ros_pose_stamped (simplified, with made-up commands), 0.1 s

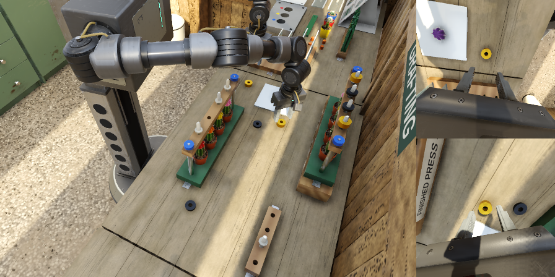R 625 0 48, 0 0 -100, -82 -57 0, 48. L 459 218 121, 0 0 -100, -97 25 0, 48. Camera 570 -797 847, -18 60 -78, 96 29 0
right_pose: {position: {x: 0.6252, y: 0.0001, z: 0.0479}, orientation: {x: -0.886, y: 0.463, z: 0.001, w: 0.000}}
right_gripper: {position: 0.0476}
left_pose: {position: {x: 0.4592, y: 0.2184, z: 0.1213}, orientation: {x: 0.613, y: -0.790, z: -0.002, w: 0.001}}
left_gripper: {position: 0.0477}

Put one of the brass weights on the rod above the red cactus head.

right_pose: {position: {x: 0.6253, y: 0.0007, z: 0.0422}, orientation: {x: -0.886, y: 0.463, z: 0.001, w: 0.000}}
left_pose: {position: {x: 0.4589, y: 0.2182, z: 0.1214}, orientation: {x: 0.613, y: -0.790, z: -0.002, w: 0.001}}
